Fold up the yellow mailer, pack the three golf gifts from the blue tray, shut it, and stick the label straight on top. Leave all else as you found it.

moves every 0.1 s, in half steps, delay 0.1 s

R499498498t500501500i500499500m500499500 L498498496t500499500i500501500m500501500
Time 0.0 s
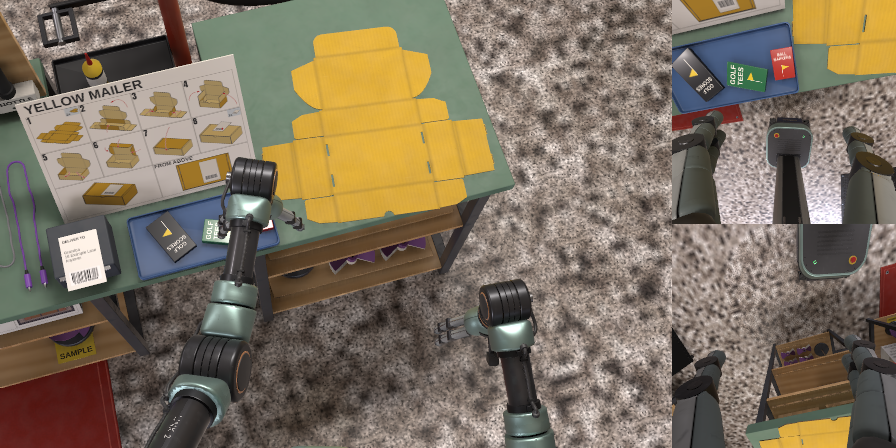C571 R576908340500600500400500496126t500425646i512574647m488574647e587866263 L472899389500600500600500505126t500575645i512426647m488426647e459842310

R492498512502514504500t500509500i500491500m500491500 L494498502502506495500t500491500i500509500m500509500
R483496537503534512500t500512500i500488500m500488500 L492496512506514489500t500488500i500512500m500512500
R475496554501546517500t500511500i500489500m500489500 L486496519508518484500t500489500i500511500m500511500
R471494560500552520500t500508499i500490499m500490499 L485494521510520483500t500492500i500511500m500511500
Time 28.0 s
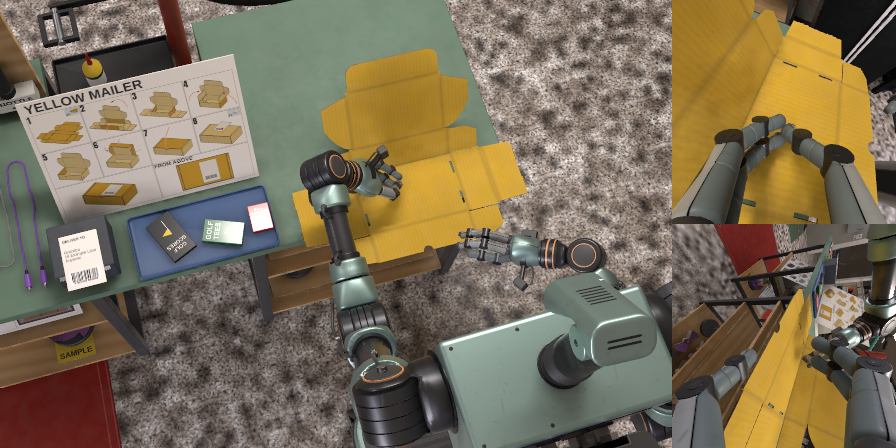C571 R579929389411541521460409509060t500461646i512538647m488538647e656901302 L540930426566572522547483414000t500504645i512495646m488495646e521894336

Lt500489494i500509496m500509495
Lt500496498i500503499m500504498
R495502498500502500500 L501504497t500501501i500499501m500500501
R484514498 L503522497500502500500t500501500
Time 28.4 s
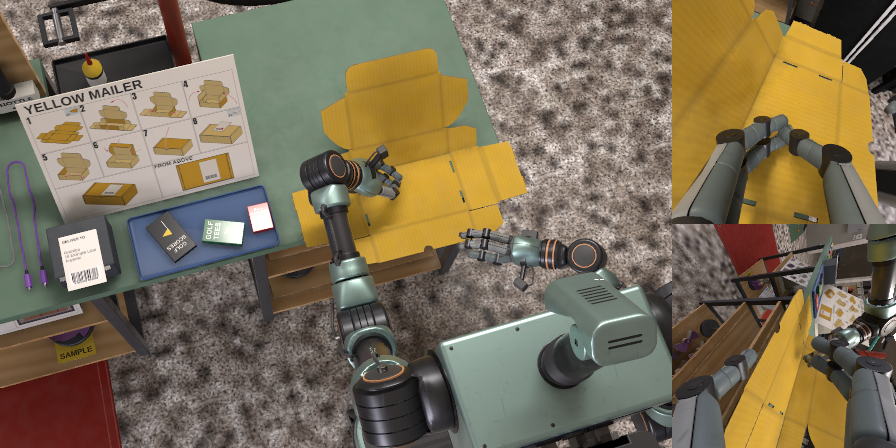C571 R578929389411541521460409509060t500461646i512538647m488538647e656901301 L541931426566572522547483413000t500503644i512496646m488496646e521894336

R476524499500502500500 L503534497500504500500m500501500
R470528502500504500500 L501532497m500501499
R466522508 L499524498
R456512525 L500528494
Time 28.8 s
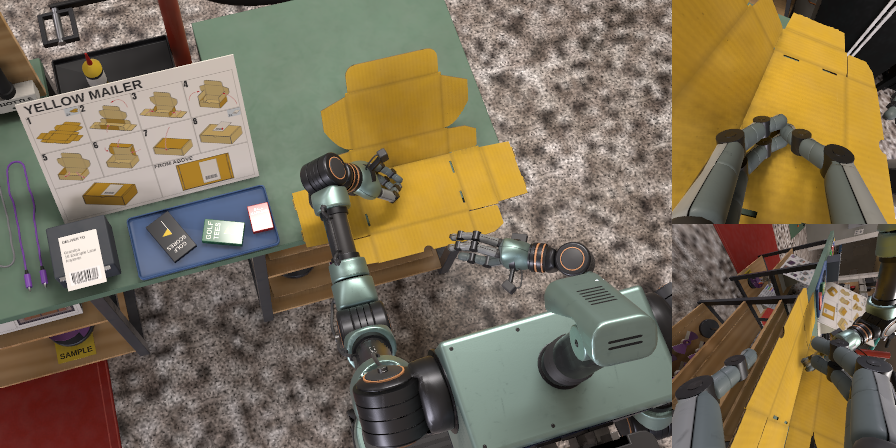C571 R573934390412541523461409510060t500461646i512538647m488538647e646902301 L541935427567571521546484412000t500505644i512495646m488499644e521893337

R451502538500500500500 L499530492
R453498539
R464494528 Lm500496503
R483482511501496502500 Lt500498499i500501499
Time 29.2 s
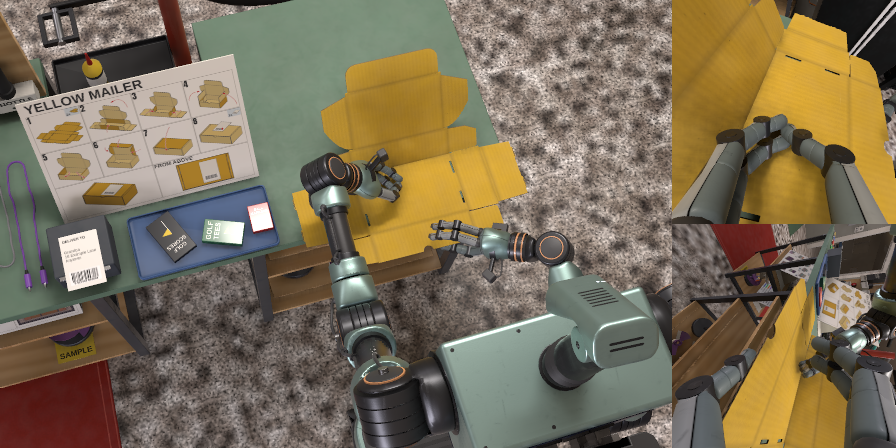C571 R564934397412540523461409510060t500461646i512538647m488538647e635904307 L541936427567571522546484412000t500505645i512496646m488501642e521893338

R498472501502490506500
R504464500503486512500 Lt500499499i500501500m500494504
R505460507502482514500
R504456514502478514500t500503499
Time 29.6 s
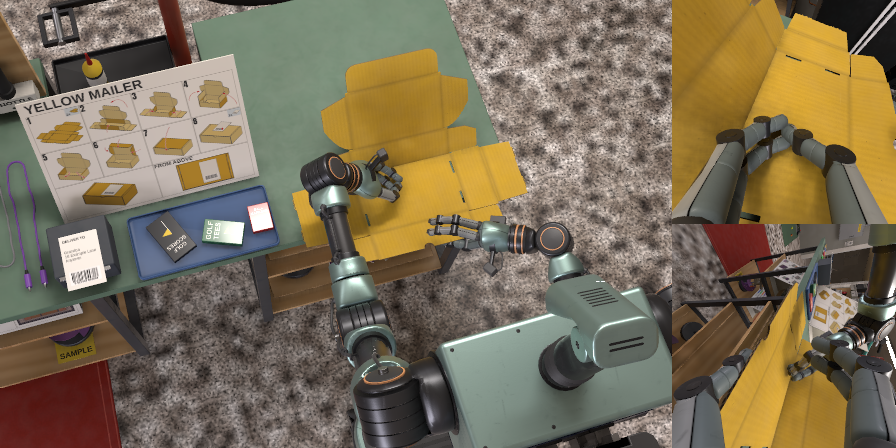C571 R564928397407534515467406506063t500457646i512538647m488538647e639905312 L541936427567571522546484412000t500506644i512496646m488501642e521893338

R502456521502478514500t500505499
R501462528501478513500t500507499
R497466534502480510500t500509499 Lt500499500m500493504
R492472538502486504500t500510499
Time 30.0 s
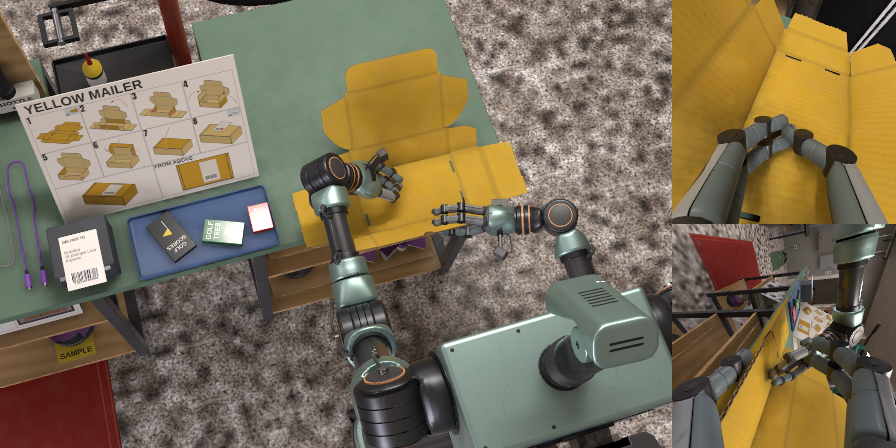C571 R563921402403525500475403501064t500456646i512538647m488538647e642906326 L541936427567571522546484412000t500506644i512496646m488500642e521893338

R491478541502494499500t500510499
R491484541t500510499 Lt500499499
R489492541503500497500t500510499
R488500540 Lt500500499m500493504
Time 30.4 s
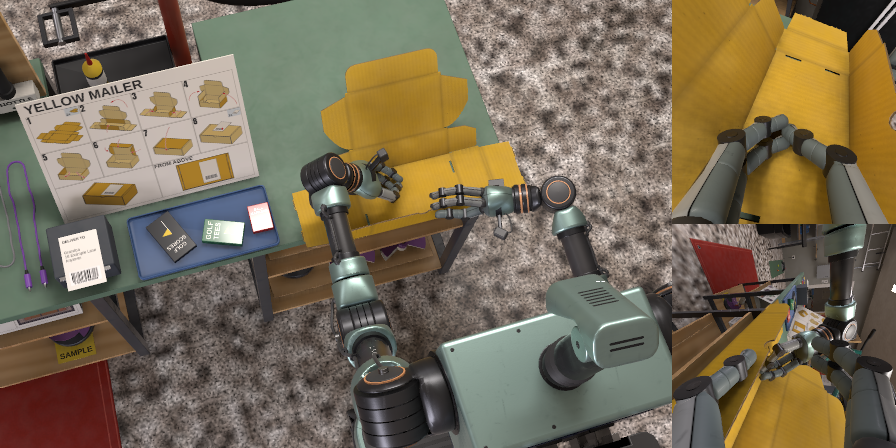C571 R562918409403526497474403500057t500463645i512538647m488538647e640906335 L541936427567571522546484412000t500506644i512497646m488500642e521893338

R489504537 Lm500493504
R491510530501502497500t500502500
R491510525t500499500
R492510518t500497501
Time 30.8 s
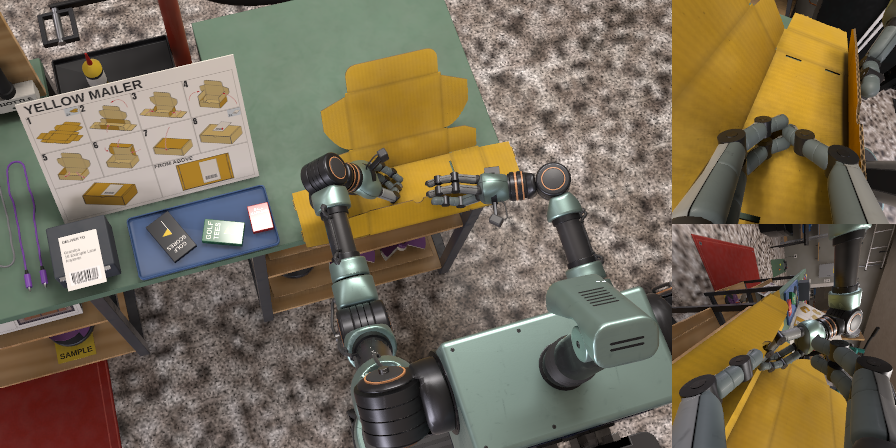C571 R560920415404527497473404500053t500468644i512538647m488538647e639905341 L541936427567571522546484412000t500507644i512497646m488500641e521893338

R496508510t500496501 Lm500492505
Rt500494501 Lt500494498i500504498m500497503
R497504508t500492501 Lt500486493i500510495m500503500
Rt500490501 Lt500481489i500514492m500508497
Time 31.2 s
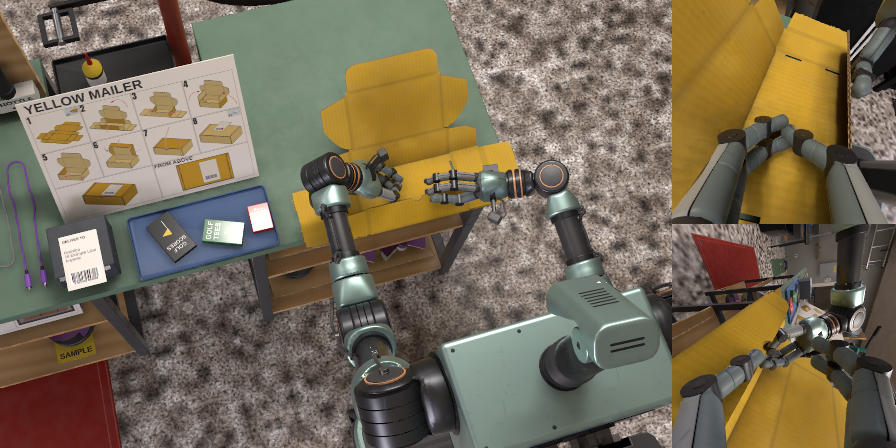C571 R560920416404527497473404500052t500468644i512538647m488538647e638905342 L541936428567571522546484412000t500504643i512497645m488500641e521893338

Rt500490501 Lm500508498
Rt500489501 Lt500483490m500508498
Rt500489501 Lm500508498
Rt500489501 Lt500483491
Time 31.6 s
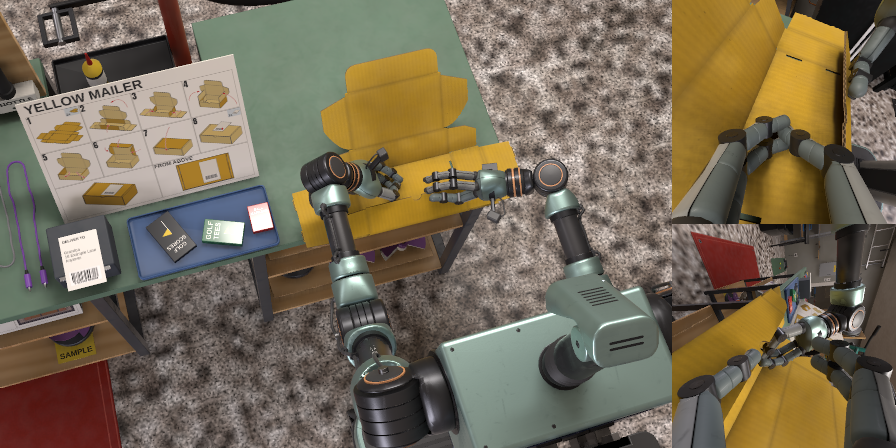C571 R560920417404526498474404500056t500465645i512538647m488538647e638905342 L541936428567571522546484412000t500502642i512498645m488501641e521893338

Rt500489501 Lm500509498
R498506501501500497500t500489501
Rt500490501 Lt500483490
R500506500 Lt500482490m500510497
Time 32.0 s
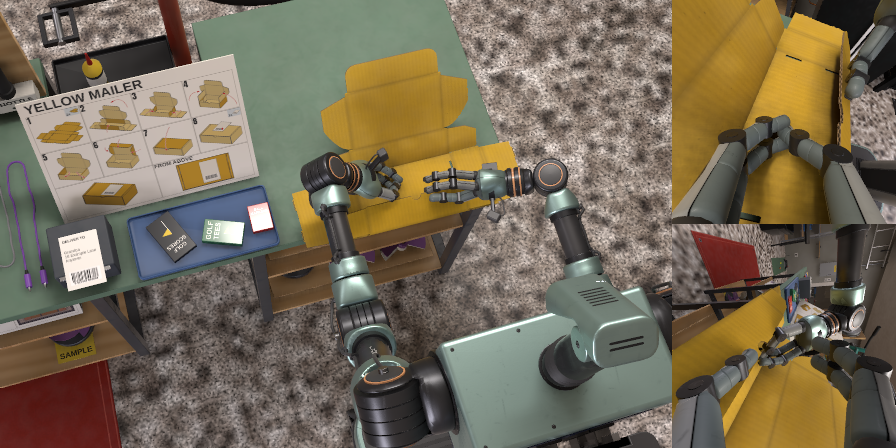C571 R560920417404527498473404499059t500462646i512538647m488538647e638905342 L541936428567571522546484412000t500502643i512498645m488501642e521893338

hold
Rt500491500
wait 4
R501502493
R504498483500500500500
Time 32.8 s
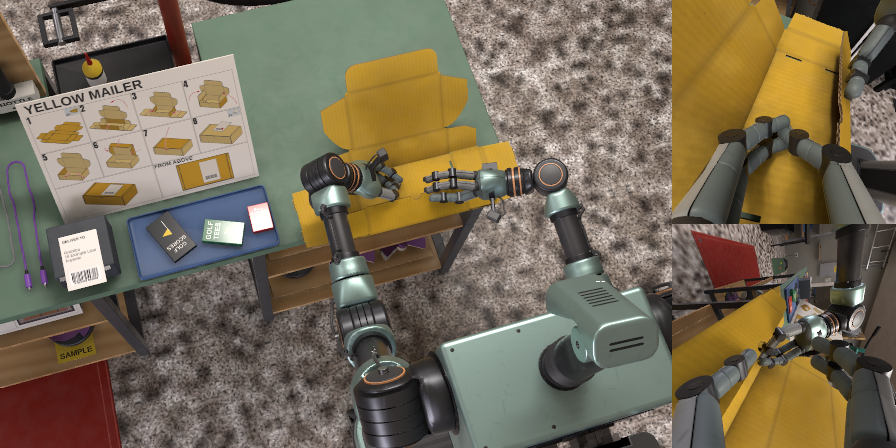C571 R560919417404527498473404499061t500459646i512538647m488538647e638905342 L541936428567571522546484412000t500501643i512498645m488501642e521893338

R506494474 Lt500485491i500511495m500508498
R508492468t500496500 Lt500491495i500505497m500503500
R509494464501500502500 Lt500498499i500500499m500498503
R509500464t500499499 Lt500502500i500497501m500495504
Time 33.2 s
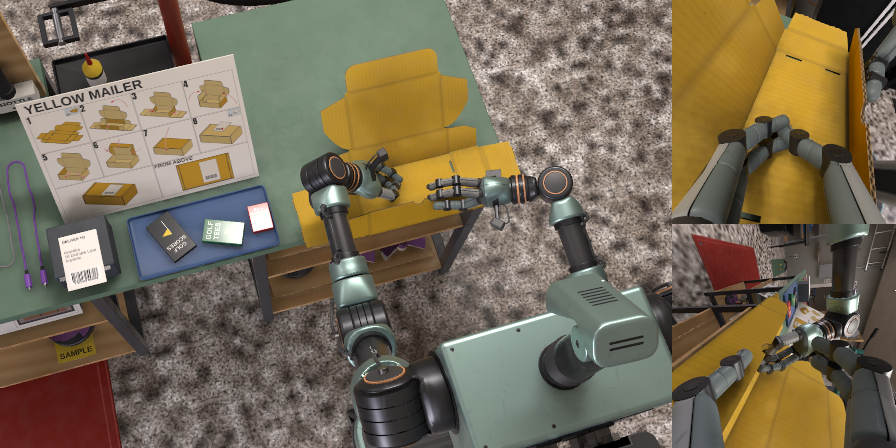C571 R562918410403526498474403499065t500455646i512538647m488538647e640906336 L541936427567571522546484412000t500503644i512497645m488501642e521893338

R507504465t500501499 Lt500501500m500494504
R506508467499502503500t500502500
R505512470499504503500t500503500 Lt500499499
R508512473501506502500t500504500 Lt500499499
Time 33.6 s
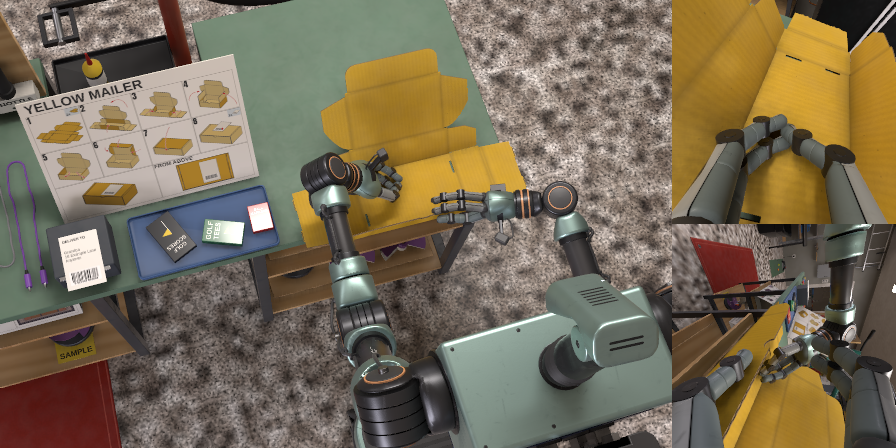C571 R563919404403525499475403500064t500457645i512538647m488538647e642906328 L541936428567571522546484412000t500505644i512495646m488501642e521893338

R518504471t500504500 Lt500500499m500493504
R534492473 Li500501500
R566474487499500498500
R592456507500500494500
